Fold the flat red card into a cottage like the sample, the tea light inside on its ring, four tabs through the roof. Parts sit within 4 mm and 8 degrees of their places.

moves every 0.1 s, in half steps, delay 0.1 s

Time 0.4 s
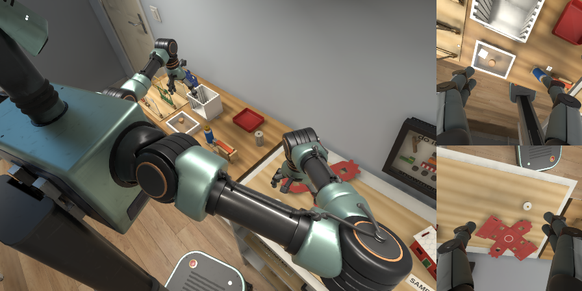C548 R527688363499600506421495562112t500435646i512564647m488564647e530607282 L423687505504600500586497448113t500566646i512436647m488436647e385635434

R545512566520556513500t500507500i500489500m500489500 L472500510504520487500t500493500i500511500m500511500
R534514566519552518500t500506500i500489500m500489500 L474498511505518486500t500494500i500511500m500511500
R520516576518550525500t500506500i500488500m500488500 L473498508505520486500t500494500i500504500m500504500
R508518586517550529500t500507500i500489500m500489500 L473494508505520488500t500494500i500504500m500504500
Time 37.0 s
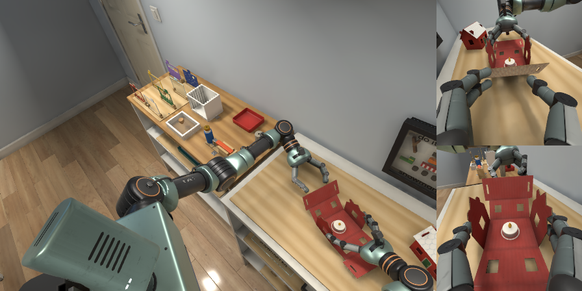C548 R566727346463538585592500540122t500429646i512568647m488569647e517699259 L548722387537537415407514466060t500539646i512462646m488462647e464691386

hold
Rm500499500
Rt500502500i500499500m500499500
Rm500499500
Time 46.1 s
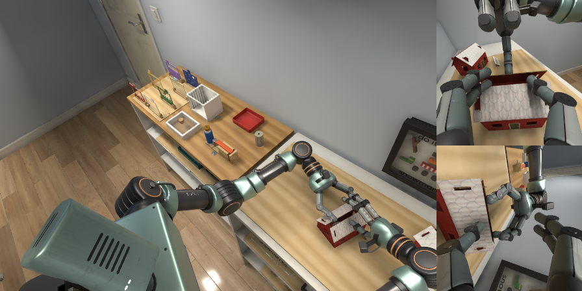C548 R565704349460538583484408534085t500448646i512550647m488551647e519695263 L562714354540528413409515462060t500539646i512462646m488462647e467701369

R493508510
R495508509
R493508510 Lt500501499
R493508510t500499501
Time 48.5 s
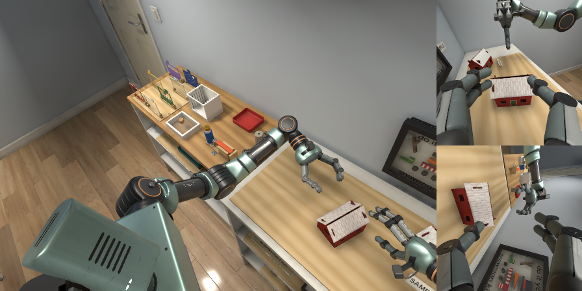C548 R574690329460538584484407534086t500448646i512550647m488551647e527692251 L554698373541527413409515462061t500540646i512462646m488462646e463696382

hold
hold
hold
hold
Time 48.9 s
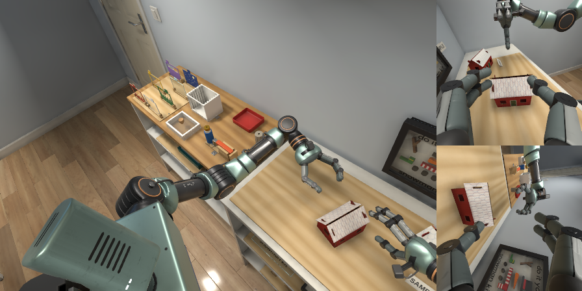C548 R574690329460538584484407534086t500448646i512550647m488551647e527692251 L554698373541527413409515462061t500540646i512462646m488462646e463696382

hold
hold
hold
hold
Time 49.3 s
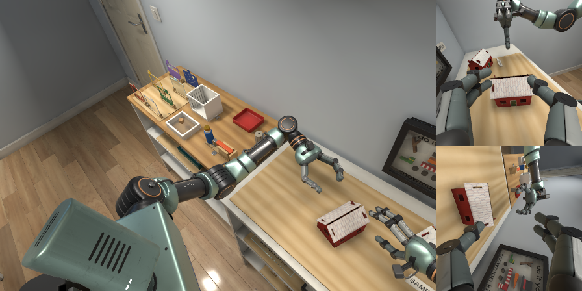C548 R574690329460538584484407534086t500448646i512550647m488551647e527692251 L554698373541527413409515462061t500540646i512462646m488462646e463696382

done
